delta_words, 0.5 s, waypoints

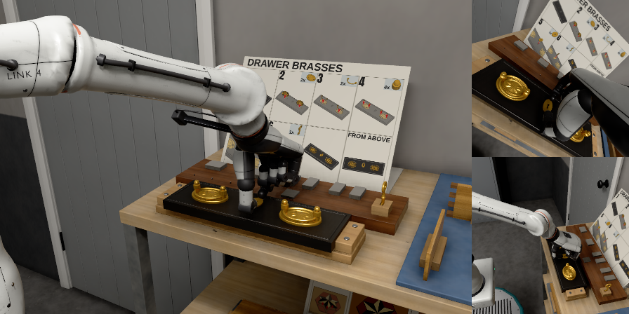R 33 428 825, 0 100 0, 46 0 89, 17, tips 24 38 155, 26 89 158, 9 64 90, -14 61 80, -32 60 72. Base. Camera 471, -1 37 93, 100 3 0

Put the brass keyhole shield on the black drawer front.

R away 2 tipaway 0 close 15t498505499i500494497m500499504r500499505l501498503 B500500500
